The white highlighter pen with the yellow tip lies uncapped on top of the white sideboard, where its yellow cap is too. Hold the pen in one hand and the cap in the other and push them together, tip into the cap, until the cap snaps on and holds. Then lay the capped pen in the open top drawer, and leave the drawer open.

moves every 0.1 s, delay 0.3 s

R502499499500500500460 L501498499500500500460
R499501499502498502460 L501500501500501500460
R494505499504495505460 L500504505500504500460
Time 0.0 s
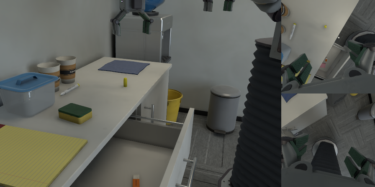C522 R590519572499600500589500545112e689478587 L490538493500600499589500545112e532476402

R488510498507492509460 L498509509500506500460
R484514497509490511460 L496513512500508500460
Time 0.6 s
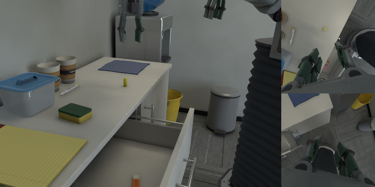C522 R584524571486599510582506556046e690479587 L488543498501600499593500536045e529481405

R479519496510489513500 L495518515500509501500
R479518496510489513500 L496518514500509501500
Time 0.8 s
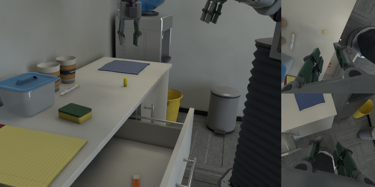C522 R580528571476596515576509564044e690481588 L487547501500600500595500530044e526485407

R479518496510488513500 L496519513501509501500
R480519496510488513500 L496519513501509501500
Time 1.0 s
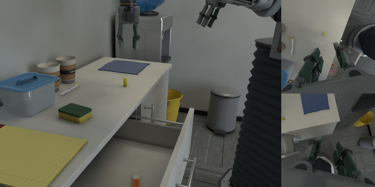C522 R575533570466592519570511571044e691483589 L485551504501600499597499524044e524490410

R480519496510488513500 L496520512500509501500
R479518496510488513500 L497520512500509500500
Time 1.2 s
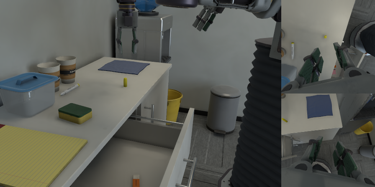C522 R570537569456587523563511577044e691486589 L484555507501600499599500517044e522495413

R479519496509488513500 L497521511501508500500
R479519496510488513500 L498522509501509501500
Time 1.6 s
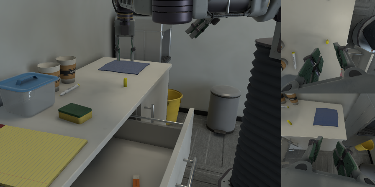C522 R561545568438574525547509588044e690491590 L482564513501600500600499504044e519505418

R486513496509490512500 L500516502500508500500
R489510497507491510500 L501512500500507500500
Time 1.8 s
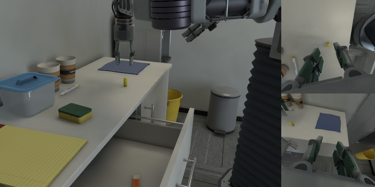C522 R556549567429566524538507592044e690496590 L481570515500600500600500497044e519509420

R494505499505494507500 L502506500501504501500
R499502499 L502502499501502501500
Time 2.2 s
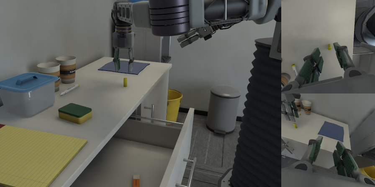C522 R550555566417552520524501597044e690504590 L481577516500600500599500486044e519513422

hold
hold
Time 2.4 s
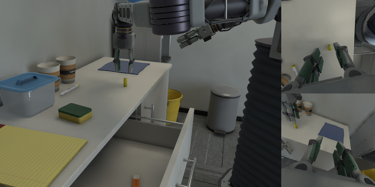C522 R550555566416550520523500597044e690506590 L481577515500600500599500485044e519512422

R502498500
R502497500 L503496499
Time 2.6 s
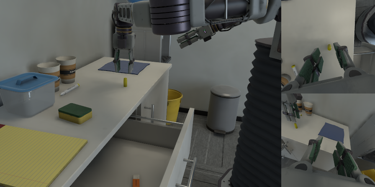C522 R549555566416550520523500597044e690506590 L481577515500600500599500485044e519512422

hold
hold
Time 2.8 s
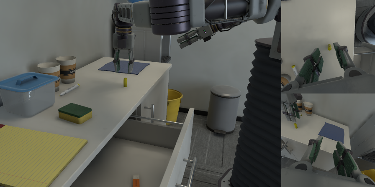C522 R549555566416550520523500597044e690506590 L481577515500600500599500485044e519512422

hold
L501504500
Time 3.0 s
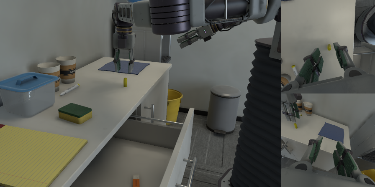C522 R550555566416550520523500597044e690506590 L481576515500600500599500485044e519512422

L502511500500500500492
L503518499
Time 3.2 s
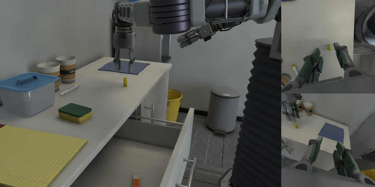C522 R550555566416550520523500597044e690506590 L481576515500600500599500485044e519512421

L503522499
L502522499
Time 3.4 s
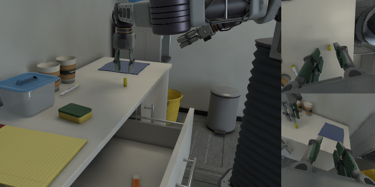C522 R550555566416550520523500597044e690506590 L481578516500600500599500485044e519512422

L502520499
L502513499500500500500
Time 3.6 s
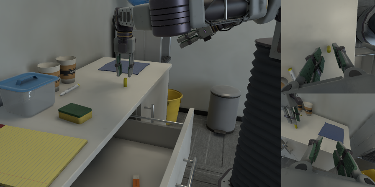C522 R550555566416550520523500597044e690506590 L482583515500600500599500485036e519513422

L502507499
L501502499
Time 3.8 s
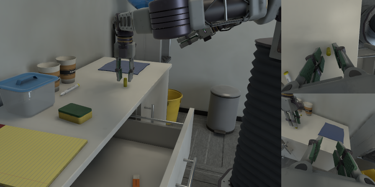C522 R550555566416550520523500597044e690506590 L482588515500600500599500485036e519515422

hold
hold
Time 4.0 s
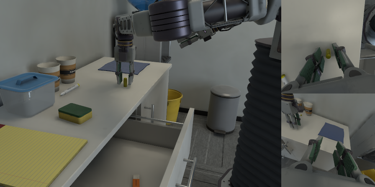C522 R550555566416550520523500597044e690506590 L482591515500600500599500485036e519516423

L501498500500499500464
hold
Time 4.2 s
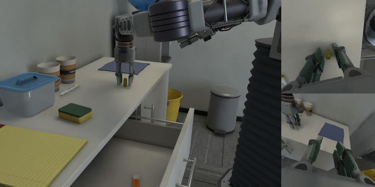C522 R550555566416550520523500597044e690506590 L482591515500600500599500485036e519517423

hold
hold
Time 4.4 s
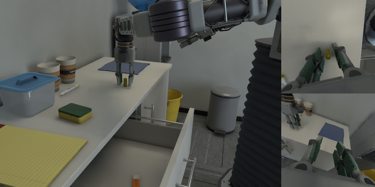C522 R550555566416550520523500597044e690506590 L482591515500600500599500485035e519517423

hold
hold
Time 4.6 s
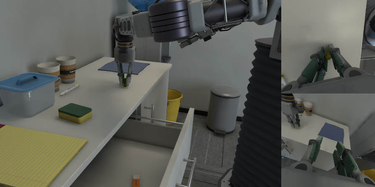C522 R550555566416550520523500597044e690506590 L482591515501600500599499486016e519517423

L502489501
L505480506
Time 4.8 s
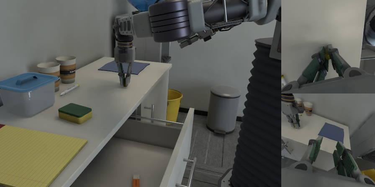C522 R550555566416550520523500597044e690506590 L482591516501600500599499486010e519517423

L511477517500498500500
L517481528500495500500
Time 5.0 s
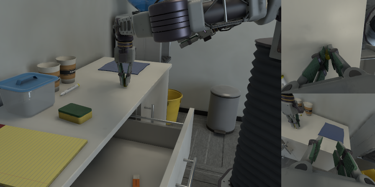C522 R550555566416550520523500597044e690506590 L482591516500600500599500486010e519517423

L522487536499493500500
L523490540500491500500
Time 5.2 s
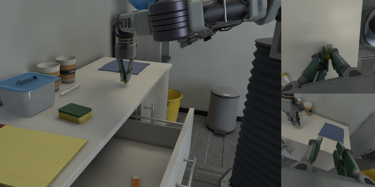C522 R550555566416550520523500597044e690506590 L483586517500600500599500486010e519517423

L524494542500491500500
L525495541500491501500
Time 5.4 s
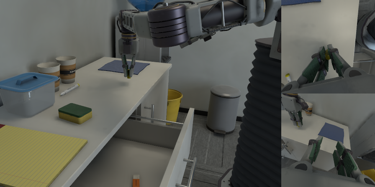C522 R550555566416550520523500597044e690506590 L487583524500600500600500491010e519520427

L525497541500491501500
L525498541500490500500
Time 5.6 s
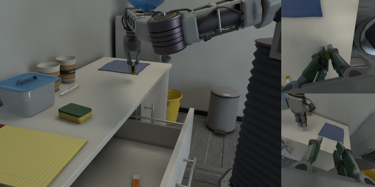C522 R550555566416550520523500597044e690506590 L491582533501600500600499498010e519527434

L525500542501490500500
L525501542501491500500
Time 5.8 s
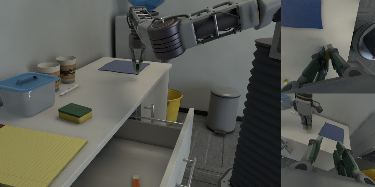C522 R549555566416550520523500597044e690506590 L496581542500600499600500504010e519532443

L524503541501491500500
L524505540500491501500
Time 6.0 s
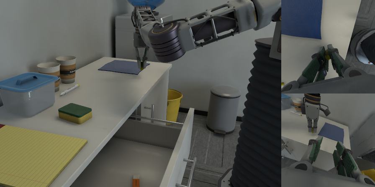C522 R550555566416550520523500597044e690506590 L501581551501600499599499511010e521536451

L522508536500492501500
L519511531501494501500
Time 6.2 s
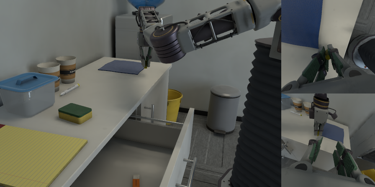C522 R550555566416550520523500597044e690506590 L506582560501600500598499518010e523539460

L512514519501496500500
L507515510
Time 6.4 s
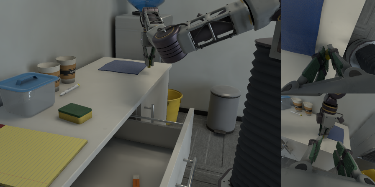C522 R550555566416550520523500597044e690506590 L510584569500600499597500524010e525541469

L502511503
L502506500
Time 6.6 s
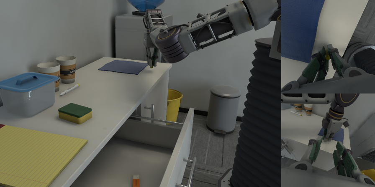C522 R550555566416550520523500597044e690506590 L514587575500600499596500528010e528542475

hold
hold
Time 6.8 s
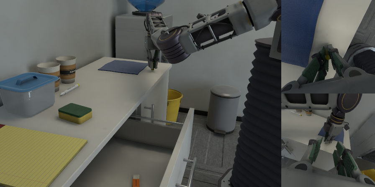C522 R550555566416550520523500597044e690506590 L514590577501600499596500529010e530544477

hold
L501499500500500500534
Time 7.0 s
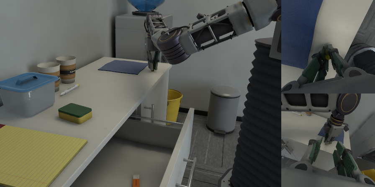C522 R550555566416550520523500597044e690506590 L514591576501600500596500529010e530544477

hold
hold
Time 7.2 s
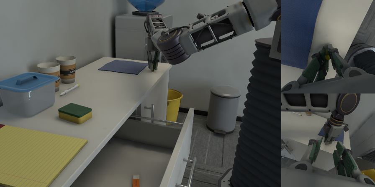C522 R550555566416550520523500597044e690506590 L514591576500600500596500529010e530544477

L501498499
hold
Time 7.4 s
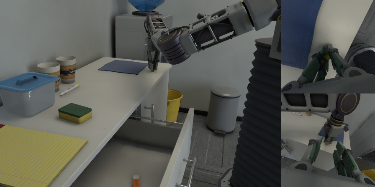C522 R550555566416550520523500597044e690506590 L514592577501600500596500529012e530544477

hold
R500499500 L501492500
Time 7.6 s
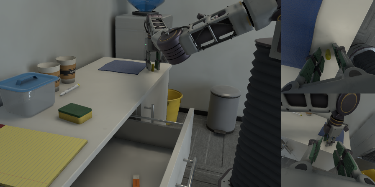C522 R550555566416550520523500597044e690506590 L514592577501600500596500529043e530544478

R497500501 L500481500e497492504
R494502503 L498469499e495488503
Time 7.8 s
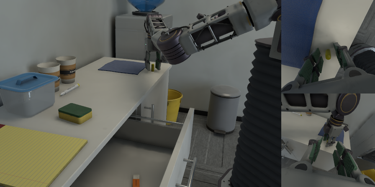C522 R550555566416550520523500597044e690506590 L514592577501600500596500529044e530544477

R491503504 L495460496
R488504504500500501500 L487464486500501501516
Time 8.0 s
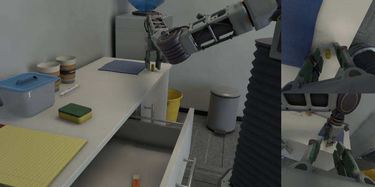C522 R549555566416550520523500597044e690506590 L514590577501600500596499529044e530544478

R487505504 L473478473500503502500
R487505504 L463491463500506502500
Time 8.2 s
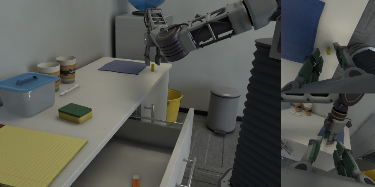C522 R547556567416550520523500597044e689506590 L514583576500600500596500529044e529542478

R487505505 L459495460500508503500
R487505505 L459496461500509504500
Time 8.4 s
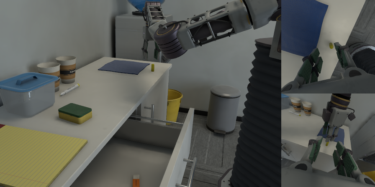C522 R544557568416550520523500597044e686507589 L510576573499600500596501528055e527539476

R487506505 L460497462500510504500
R488506504 L460497461500510503500
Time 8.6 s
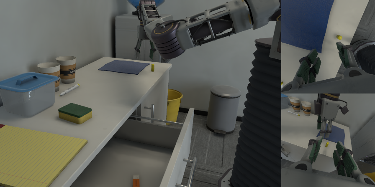C522 R541559569416550520523500597044e684508588 L501575565498600501597502523060e524537469

R488506504 L460498461500509503500
R488506504 L460498461500509504500
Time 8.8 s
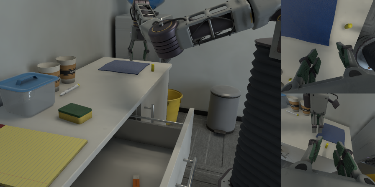C522 R538560570416550520523500597044e682509587 L493575556495600501599505516060e521535462

R488507505 L460499460500509504500e495484471
R488508504 L459498461500510504500e496483473
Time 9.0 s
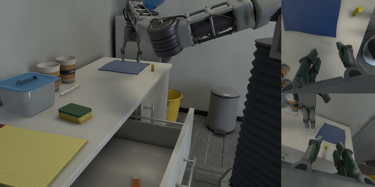C522 R535562571416550520523500597044e679510586 L484575548493600501599507509060e520533454

R488508505 L459499461500510504500
R489508504 L461499461500509504500
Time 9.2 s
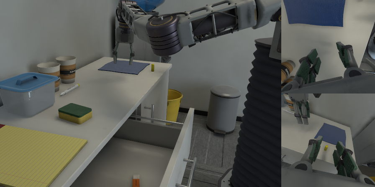C522 R532564572416550520523500597044e677511584 L476575540491600502600509502060e518530447

R489508504 L460499460500509504500
R490509503 L461499461500509504500
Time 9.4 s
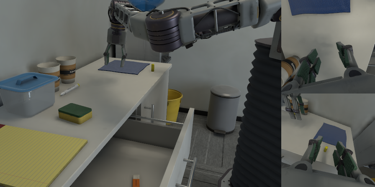C522 R530565573416550520523500597044e674512583 L469575534489599503599511497060e518526440

R490510503 L460500461500509504500
R492511503 L462501462500509504500
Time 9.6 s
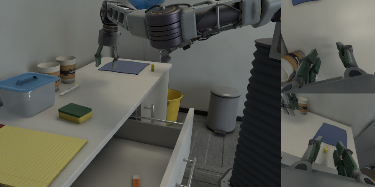C522 R526568574416550520523500597044e672513581 L458575523486599504598514488060e517522435

R494511501 L465502465500509504500
R496509501 L471504472500509504500
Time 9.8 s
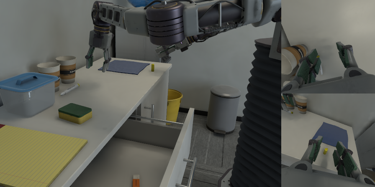C522 R524570574416550520523500597044e669514580 L450576515484599505597517481060e518519431

R498507501 L480505480500508503500
R499504500 L489504488500505502500
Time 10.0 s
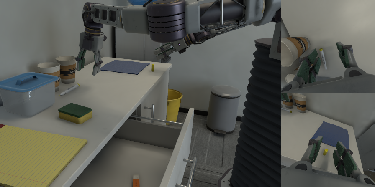C522 R522573575416550520523500597044e667516578 L441577507482598506595519475060e518517427

L497501494
L501499498500500501500
